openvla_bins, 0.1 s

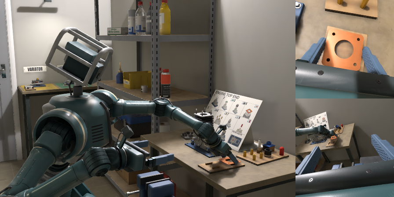R 27 158 1034, 78 -5 63, 62 23 -75, 110. L 390 287 1616, 61 67 43, 43 17 -89, 79. Base. Camera 612, -1 -98 -18

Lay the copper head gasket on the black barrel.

128 128 128 128 128 128 255 128 124 128 128 128 128 178 128 128 128
